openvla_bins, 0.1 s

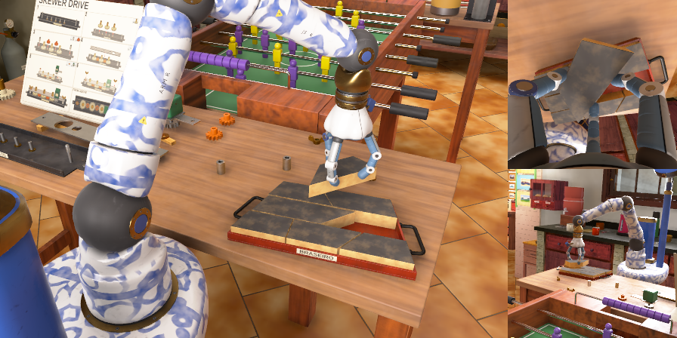R 183 4 966, 0 85 53, 40 48 -78, 68, tips 0 -49 146, 31 21 145, -32 22 146. Base. Camera 627, -1 -84 -54

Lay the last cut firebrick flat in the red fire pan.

136 140 117 128 154 145 95 128 128 128 129 128 128 128 128 128 128 128 128
